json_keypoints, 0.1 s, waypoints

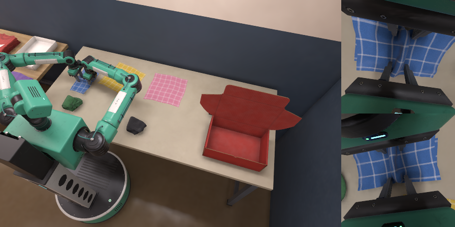R 574 127 835, 0 27 -96, 100 0 0, 34. L 574 217 834, 0 0 -100, -100 0 0, 34. Base. Camera -249 -738 2019, 52 15 -84, 30 -95 1
{"right": {"points": [574.5, 94.9, 951.0, 547.3, 126.7, 835.3, 601.3, 126.9, 835.3]}, "left": {"points": [573.8, 216.5, 953.6, 546.9, 217.0, 833.6, 600.8, 216.9, 833.6]}, "base": [0.0, 0.0, 0.000]}

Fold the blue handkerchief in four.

{"right": {"points": [569.0, 94.8, 945.0, 546.8, 127.0, 829.5, 590.0, 126.9, 829.3]}, "left": {"points": [570.6, 217.7, 947.6, 547.9, 217.4, 827.8, 591.0, 217.3, 827.4]}, "base": [0.7, 0.6, 0.000]}
